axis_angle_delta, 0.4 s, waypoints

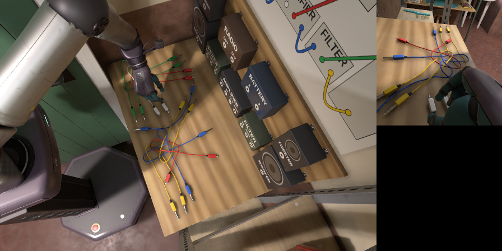R 486 150 70, 40 -18 -90, -42 -91 0, 12, tips 15 28 124, 15 66 125, 6 44 74, -10 40 66, -21 39 60. Base. Camera 404 -233 892, 15 27 -95, 92 -38 4

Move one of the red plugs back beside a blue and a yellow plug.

position: -2.0 -4.9 0.6; rotation: 0.24 -0.51 -0.83 29.8; gripper: 1.2; thumb: 0.0 0.0 0.0; index: 0.0 0.0 0.0; middle: 0.0 0.0 0.0; ring: 0.0 0.0 0.0; little: 0.1 0.0 0.0
base: 0.0 0.0 0.0
